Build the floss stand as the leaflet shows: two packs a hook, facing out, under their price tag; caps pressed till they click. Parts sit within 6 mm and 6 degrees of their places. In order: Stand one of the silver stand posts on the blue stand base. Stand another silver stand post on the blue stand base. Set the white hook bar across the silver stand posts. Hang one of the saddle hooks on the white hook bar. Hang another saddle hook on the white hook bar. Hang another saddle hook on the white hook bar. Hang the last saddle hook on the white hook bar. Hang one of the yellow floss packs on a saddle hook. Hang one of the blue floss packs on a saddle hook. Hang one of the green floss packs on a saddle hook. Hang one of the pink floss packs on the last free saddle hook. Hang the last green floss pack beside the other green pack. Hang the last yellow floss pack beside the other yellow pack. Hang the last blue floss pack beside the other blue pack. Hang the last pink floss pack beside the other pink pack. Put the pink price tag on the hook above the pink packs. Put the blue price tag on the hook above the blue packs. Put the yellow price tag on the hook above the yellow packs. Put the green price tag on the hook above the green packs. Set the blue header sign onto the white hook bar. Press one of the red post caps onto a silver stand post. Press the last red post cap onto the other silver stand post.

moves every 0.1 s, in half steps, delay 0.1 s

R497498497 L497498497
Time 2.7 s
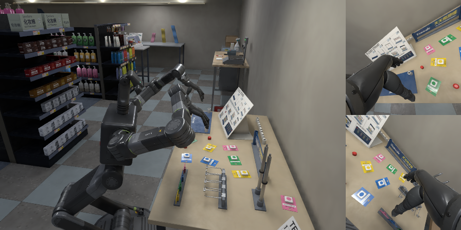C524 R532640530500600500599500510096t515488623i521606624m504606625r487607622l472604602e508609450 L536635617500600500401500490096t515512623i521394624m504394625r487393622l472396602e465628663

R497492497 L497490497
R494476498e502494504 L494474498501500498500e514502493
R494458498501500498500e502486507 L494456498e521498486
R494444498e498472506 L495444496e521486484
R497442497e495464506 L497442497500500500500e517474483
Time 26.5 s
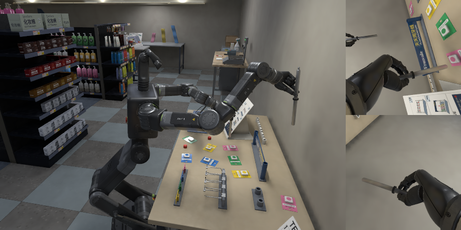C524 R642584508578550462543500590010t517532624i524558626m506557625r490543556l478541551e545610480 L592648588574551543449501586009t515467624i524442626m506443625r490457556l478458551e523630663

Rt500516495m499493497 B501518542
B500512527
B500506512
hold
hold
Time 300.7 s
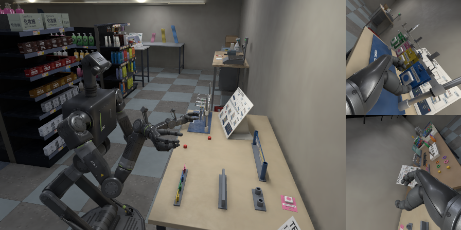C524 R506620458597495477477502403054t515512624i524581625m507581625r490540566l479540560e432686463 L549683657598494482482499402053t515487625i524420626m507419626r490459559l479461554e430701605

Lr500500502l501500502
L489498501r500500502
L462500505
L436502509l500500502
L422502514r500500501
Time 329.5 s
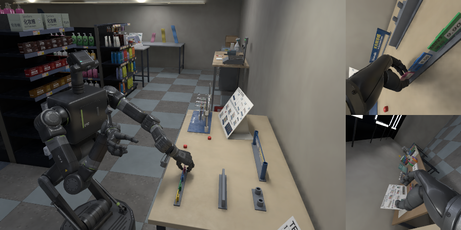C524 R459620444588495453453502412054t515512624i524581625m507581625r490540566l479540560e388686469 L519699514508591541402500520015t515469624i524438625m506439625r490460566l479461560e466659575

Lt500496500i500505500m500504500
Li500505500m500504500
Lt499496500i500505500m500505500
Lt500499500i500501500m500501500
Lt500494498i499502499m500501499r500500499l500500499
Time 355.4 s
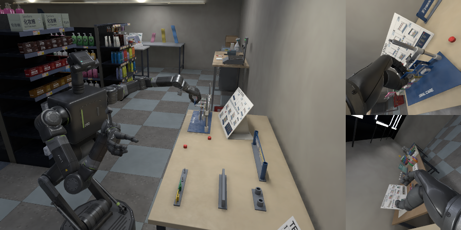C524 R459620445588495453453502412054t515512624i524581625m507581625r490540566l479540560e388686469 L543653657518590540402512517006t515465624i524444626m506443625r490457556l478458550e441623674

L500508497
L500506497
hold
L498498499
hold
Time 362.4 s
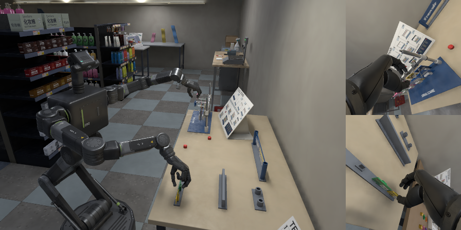C524 R509687467492591458598500481026t515526624i524567625m507567625r490540566l478539559e417637460 L541639650518590540402512517026t515473625i524433626m507433625r490460566l479461560e444622673

R492540478
R494536479501500498500
R494534482
R495530483
R495518491
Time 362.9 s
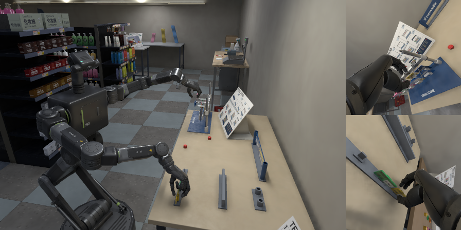C524 R508697462492591458598500481026t515526624i524567625m507567625r490540566l478539559e415642458 L541639650518590540402512517026t515473625i524433626m507433625r490460566l479461560e444622673

hold
hold
Rt500502500i500497500m500497500
Rt500505500i500495500m500495500
Ri500495500m500495500
Rt500505500i500495500m500495500
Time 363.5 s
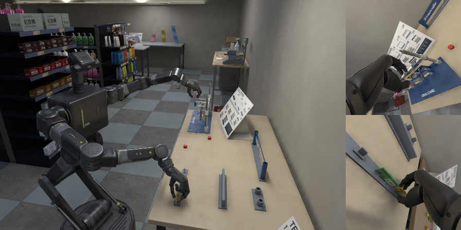C524 R508699461492591458598500481022t515528624i524564626m507565625r490540566l478539559e414644458 L541639650518590540402512517026t515473625i524433626m507433625r490460566l479461560e444622673

Rt500504500i500495500m500495500
Rt500504500i500495500m500495500
Rt500504500i500494500m500495500
Rt500504500i500494500m500495500
Rt500501499i500498499m500499499
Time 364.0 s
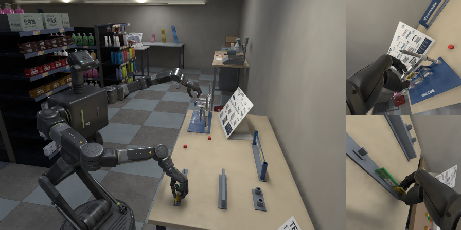C524 R508699461492591458598500481009t515534625i524557626m507558626r490540566l478539559e414644458 L541639650518590540402512517026t515473625i524433626m507433625r490460566l479461560e444622673

R498498499t500506498i499498498m500498498r500500499
Rt501511496i499496497m499496497r500500497l500500498
Rt501513496i499495498m499495498l501500497
Rr500500497
Rt501511497r500500497l501501498
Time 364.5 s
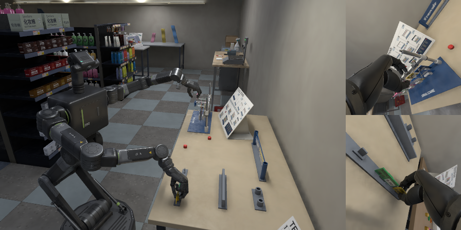C524 R508699461492591458598500481006t515535624i524556625m506557625r490540564l478540558e414644458 L541639650518590540402512517026t515473625i524433626m507433625r490460566l479461560e444622673

Ri498494498r500500497l501500498
Rr500500497l500500498
hold
Rr500501497l500500498
R497486500e504488498 L497504482499498502500
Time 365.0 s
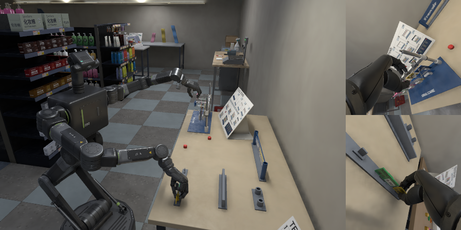C524 R508699461492591458598500481006t515535624i523556625m506557625r490540560l479540555e414644458 L541639650518590540402512517026t515473625i524433626m507433625r490460566l479461560e444622673

R497466500r500501497l500501498e504478495 L497518453495494506500e524498483
R498440499e502468491 L499532422493492512500e541498469
R498416499e502458491 L501538400491488514500e557498456
R497392497r499501499l500501499 L502546390490486515500
R497372500 L503548386491486514500
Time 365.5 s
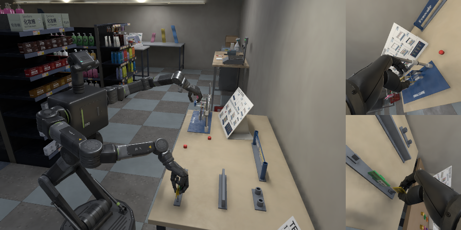C524 R508689461492591458598499481006t515535624i523557625m506557625r490541557l478541552e414638456 L541645637510592537401506511026t515473625i524433626m507433625r490460566l479461560e451622667

R497366500 L502550388494486513500
R497362500 L500548386498486512500
R497360500e508426509 L500548386500484510500e561508416
R497360500e512422517 L500548386501484508500
R497360500e511424524 L500546386502484507500
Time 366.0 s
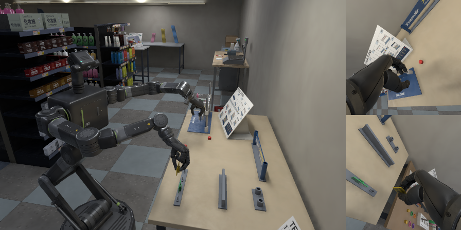C524 R508655461492591458598499481006t515535624i523557625m506557625r490542556l478542551e415622456 L541659608495594533400495497026t515473625i524433626m507433625r490460566l479461560e467624649

R497362500e512426533 L497548387503484505500
R497372500e508432535 L498548385505484504500
R496396499e506444533 L499548388506486502500
R496434499 L499542401506488499500
R496468499 L499530422504490498500
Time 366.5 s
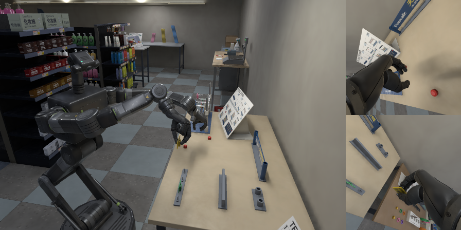C524 R508623461492591459598500481006t515535624i523557625m506557625r490542556l478542551e417604462 L542672579485593535402490483026t515473625i524433626m507433625r490460566l479461560e478628622

R496490499 L498518452503494500500
L498506480
R497496500 L497500495
hold
hold
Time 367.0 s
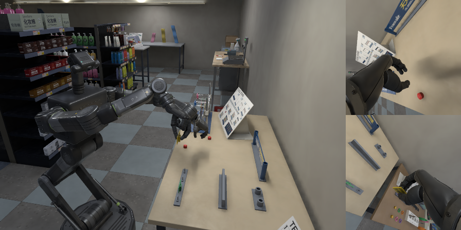C524 R508619461492591459598500481006t515535624i523557625m506557625r490542556l478542551e417602464 L542677568483592536403491478026t515473625i524433626m507433625r490460566l479461560e480630610

hold
hold
R497500497 L497496500
R495500496
hold
hold
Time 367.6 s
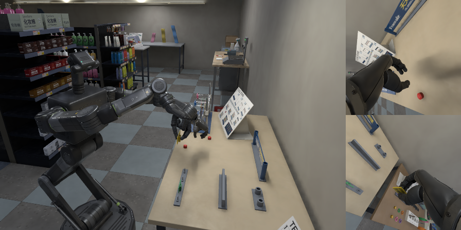C524 R508620461492591458598500481006t515535624i523557625m506557625r490542556l478542551e417602464 L542677568483592536403491478026t515473625i524433626m507433625r490460566l479461560e480630610

hold
B500500497
B498502486
B496504471
B493506457
B492507445
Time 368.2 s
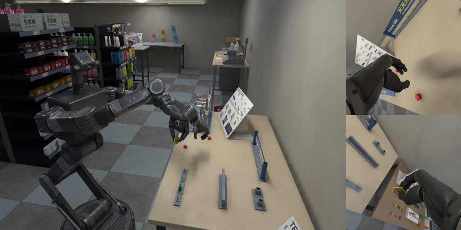C524 R504620456490591459597500477006t515535624i523557625m506557625r490542556l478542551e413602463 L542677561485592537402491482026t515473625i524433626m507433625r490460566l479461560e482630607

R494496501 B490508435
B490509428
B489510425
B489510426
B490509429
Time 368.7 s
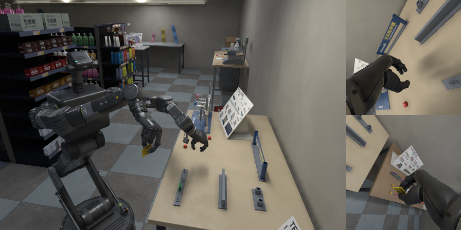C524 R474619434481591462589500455006t515535624i523557625m506557625r490542556l478542551e388602461 L536676527494592539401491506026t515473625i524433626m507433625r490460566l479461560e488630585

Rt500510496m500494497r500501499 B491508438
B492507446
B494505459
B496503474
B498501489
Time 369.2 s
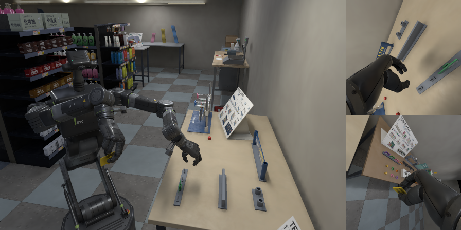C524 R443619420474591467577500437006t515535624i523556625m506556625r490543556l478542551e365602465 L523677497502592540404491527026t515473625i524433626m507433625r490460566l479461560e489630564

R497498500
hold
hold
hold
hold
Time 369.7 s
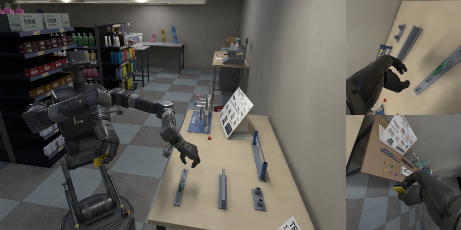C524 R441620419473591468576500435006t515535624i523556625m506556625r490543556l478542551e363602466 L522677495503592540405491529026t515473625i524433626m507433625r490460566l479461560e489630562

L482510475501496496500
L466524444501492493500
L450536415502490488500
L447538407502490488500
L452534422502492488500
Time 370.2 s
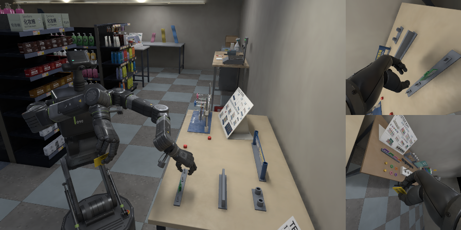C524 R441619419473591468576500435006t515535624i523556625m506556625r490543556l478542551e363602466 L516682483506591541403496523026t515473625i524433626m507433625r490460566l479461560e482633551

L466524447500492490500
L482510475
L492502491
L499498502
hold
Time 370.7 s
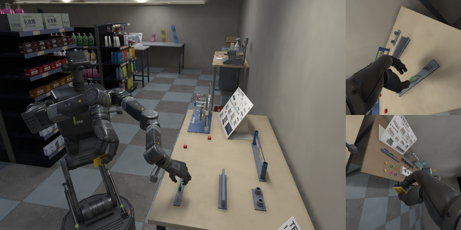C524 R440619419473591468576500435006t515535624i523556625m506556625r490543556l478542551e363602466 L510687473508591542402500519026t515473625i524433626m507433625r490460566l479461560e469635536

hold
L501516511
L502534520
L504540524500502500500
L502534520
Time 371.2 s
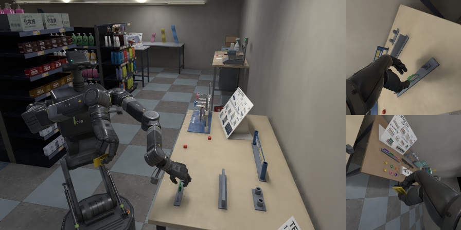C524 R440619418473591468576500435006t515535624i523556625m506556625r490543556l478542551e363602466 L511692475508591541402500519026t515473625i524433626m507433625r490460566l479461560e470637538

L503532518
L500530516
L500516510
hold
L499498502
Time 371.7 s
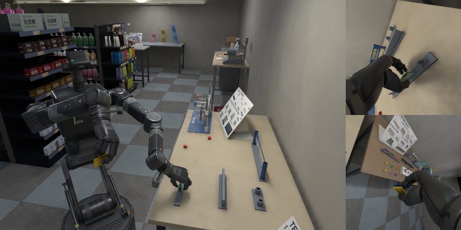C524 R440619419473591468576500435006t515535624i523556625m506556625r490543556l478542551e363602466 L512699478509591541402500520026t515473625i524433626m507433625r490460566l479461560e473642541

Lt500494500i500506500m500505500e497492495
hold
Lt500494500i500506500m500505500
Lt500495500i500507500m500505500
Lt500495500i500506500m500505500
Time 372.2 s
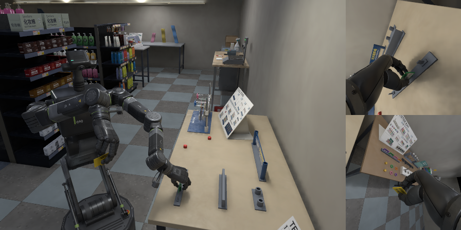C524 R440619419473591468576500435006t515535624i523556625m506556625r490543556l478542551e363602466 L512699478509591541402500520014t515467625i524439626m507438625r490460566l479461560e473641541

Lt500495500i500507500m500505500
Lt500500499i500505500m500505500
Rt501511497 Lt500500499i500502499m500503500
Lt500492498i499504498m500502499
Lt501486497i499505498m499502498r500499498l500500498
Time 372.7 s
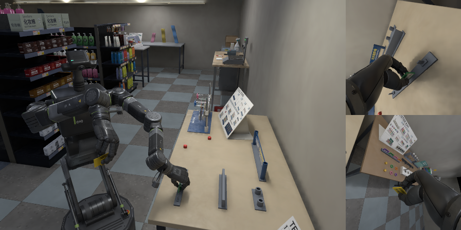C524 R440619418473591468576500435006t515535624i523556625m506556625r490543556l478542551e363602466 L512699478509591541402500520008t515467625i524444626m507444626r490460566l479461560e473641541

Lt501483496i498506498m499503498r500500497
Lt502485495i498507497m499505497l501500497
Lt502487495r500500497
Lr500500497l501499497
Lt502487496
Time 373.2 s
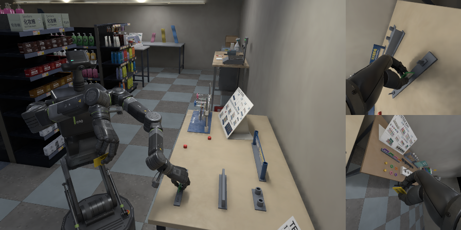C524 R440619418473591468576500435006t515535624i523556625m506556625r490543556l478542551e362602466 L512699478509591541402500520006t515465624i524444626m506443625r490460562l479461556e473641541

Li499507498r500500497l500500498
Ll500500498
R498492506 L497492503
R505466525498506499500 L497476503r500499498l500499498
R514438553495512496500 L497456503
R526438588492520494500 L498432506
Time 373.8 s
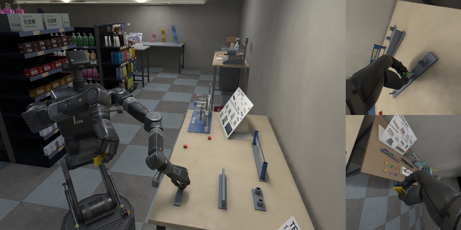C524 R441617420473591468575499434006t515535624i523556625m506556625r490543556l478542551e363600467 L511697478509591541402500520006t515465625i524444626m506443625r490460559l479460553e473640542

R531458608492526494500 L498418512498502499500i498508497r499499498l500499499
R526480591493522496500 L495420522494506498500
R514492558494516498500e524482527 L494436536491510498500
R506498536497510497500e510478519 L491446542488512498500r500498499l500499499
R506496531497508497500e509476520 L489444545487514497500
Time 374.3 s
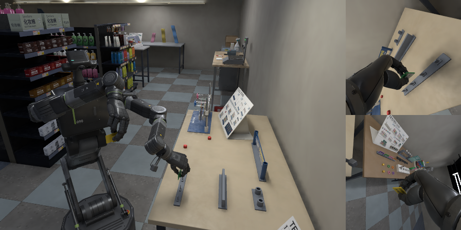C524 R447608440471590467563492423006t515535624i523556625m506556625r490543556l478542551e371594475 L511680482512592537403503524006t515465625i524444626m506443625r490459556l478459551e481633549

R504498521e509486515 L486428561484520495500e553474593
R500498510501502498500 L485410578479526494500e554468617
L485402591477528494500e547468632
L484400593475528495500e535470632
R496498499500500500500 L484400593475528495500e524474638
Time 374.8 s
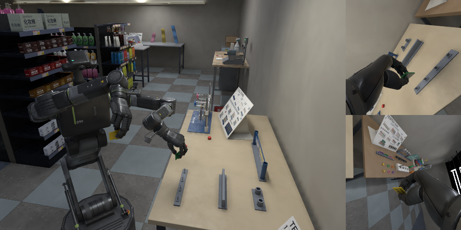C524 R449608445471590468559490420006t515535624i523556625m506556625r490543556l478542551e372590477 L509662498522596519410513541006t515465625i524444626m506443625r490457556l478458551e494627576

R496498499 L483400590475530493500e511478641
L485400591475530493500
L484400593475530493500
L484402593475528495500
L485404588475528495500
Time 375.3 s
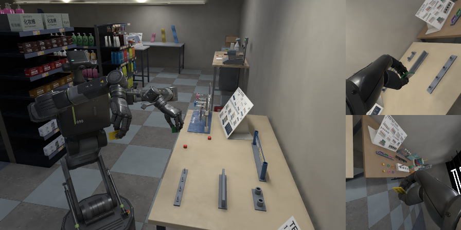C524 R448608445471590468559491420006t515535624i523556625m506556625r490543556l478542551e372590477 L505637520530595490424530558006t515465625i524444626m506443625r490457556l478458551e496621611

L489420574478524495500
L491438555484518495500
Rt502511497i500495498 L493466528491510498500
L496484507497504500500
L498496499
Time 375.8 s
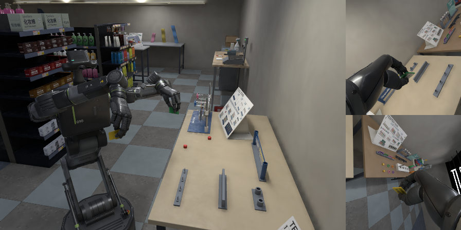C524 R448608445471590467559490420006t515535624i523556625m506556625r490543556l478542551e372590477 L503619536530590470437543564006t515465625i524444626m506443625r490457556l478458551e487620636

hold
hold
hold
hold
R496496502
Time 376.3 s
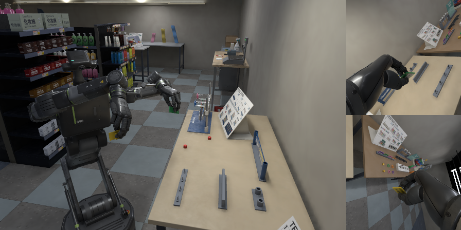C524 R448608445471590468559491420006t515535624i524556625m506556625r490543556l478542551e372590477 L503619536530591470437542565006t515465625i524444626m506443625r490457556l478458551e487620636

R496496502
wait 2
B500501501
B498505504
B496511509
B494517514
B493523519
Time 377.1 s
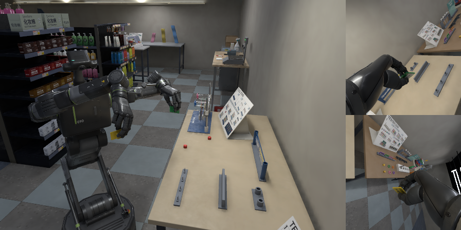C524 R451608447471590468560491421006t515535624i524556625m506556625r490543556l478542551e375590479 L504619539530591470436542564006t515465625i524444626m506443625r490457556l478458551e487620640

L501498506 B491529523
B488534527
B486538532
B485543536
B484547539
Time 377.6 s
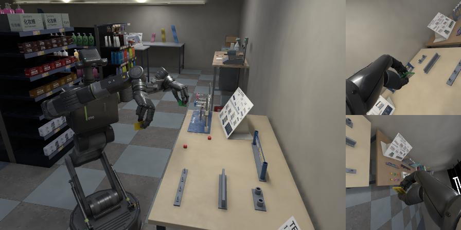C524 R472608469474590465567491427006t515535624i524556625m506556625r490543556l478542551e392590494 L517619565532591473430542558006t515465625i524444626m506443625r490457556l478458551e490620664

B482551542
B481553544
B479556546
B478558548
B478559550
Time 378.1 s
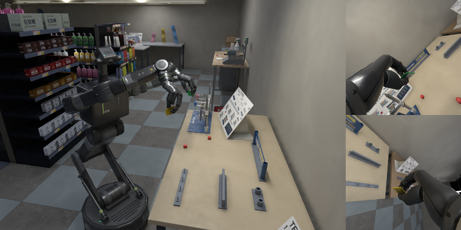C524 R502608511480590461578491438006t515535624i524556625m506556625r490543556l478542551e420590523 L532619613536591478422542546006t515465625i524444626m506443625r490457556l478458551e490620706

B478561552
B477562552
R497498500 B477562551
B478561550
B478559549
